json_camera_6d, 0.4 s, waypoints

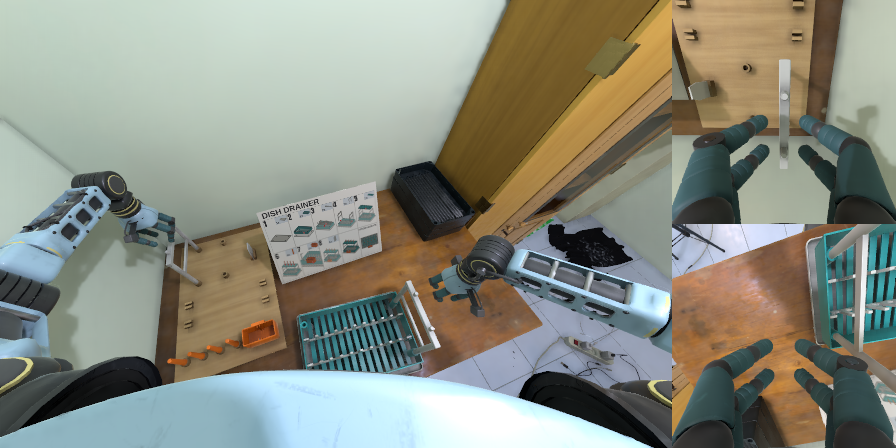R 307 190 629, 0 56 83, -100 5 -3, 22, tips 19 -19 131, 19 19 131, -19 19 131, -19 -19 131. L -540 39 696, 0 56 83, -95 26 -18, 31, tips 19 23 131, 19 -24 131, -19 -24 131, -19 24 131. Base. Camera 835, 0 -57 -82
{"right": {"position": [0.307, 0.190, 0.629], "rotation": [0.057, 0.824, -0.563, -0.998, 0.048, -0.031], "gripper": 0.022, "thumb": [0.019, -0.019, 0.131], "index": [0.019, 0.019, 0.131], "middle": [-0.019, 0.019, 0.131], "ring": [-0.019, -0.019, 0.131]}, "left": {"position": [-0.540, 0.039, 0.696], "rotation": [0.321, 0.783, -0.533, -0.947, 0.264, -0.182], "gripper": 0.031, "thumb": [0.019, 0.023, 0.131], "index": [0.019, -0.024, 0.131], "middle": [-0.019, -0.024, 0.131], "ring": [-0.019, 0.024, 0.131]}, "base": [0.000, 0.000, 0.000]}

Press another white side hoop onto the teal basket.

{"right": {"position": [0.308, 0.190, 0.630], "rotation": [0.051, 0.823, -0.566, -0.999, 0.044, -0.026], "gripper": 0.022, "thumb": [0.019, -0.019, 0.130], "index": [0.019, 0.020, 0.131], "middle": [-0.019, 0.019, 0.131], "ring": [-0.019, -0.020, 0.131]}, "left": {"position": [-0.540, 0.060, 0.727], "rotation": [0.320, 0.783, -0.533, -0.947, 0.264, -0.182], "gripper": 0.018, "thumb": [0.019, 0.015, 0.131], "index": [0.019, -0.018, 0.131], "middle": [-0.019, -0.016, 0.131], "ring": [-0.019, 0.019, 0.131]}, "base": [0.000, 0.000, 0.000]}
